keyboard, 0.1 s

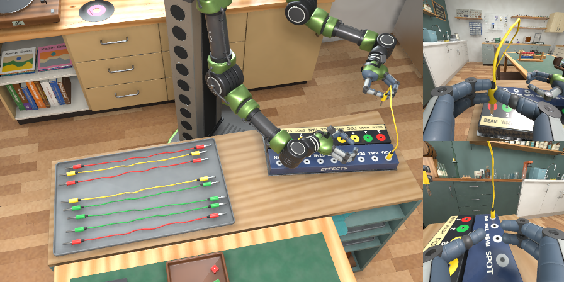R 489 1171 823, 99 13 -8, -7 -11 -99, 23, tips 0 -20 130, 12 19 130, -12 20 130. L 601 1092 979, 13 12 -98, -99 6 -13, 3, tips 0 9 125, 12 -11 131, -12 -12 130. Base. Camera 1269, 0 81 59, 100 0 0

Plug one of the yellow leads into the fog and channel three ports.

R> a20 r9 w1 e1 x1 L> a15 f8 s11 x3
